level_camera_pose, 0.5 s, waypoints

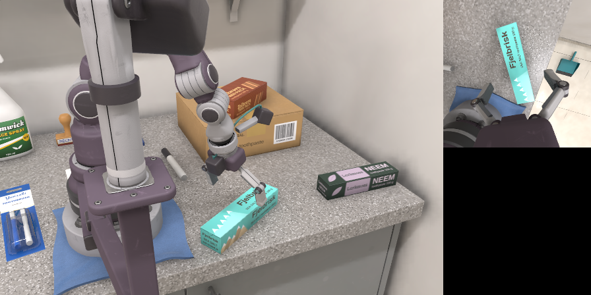R 22 395 573, 19 95 24, 78 0 -62, 92. Camera 471, -1 47 88, 100 1 0
R505599393519595524578500438092

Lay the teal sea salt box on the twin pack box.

R507612395519595524578500438068
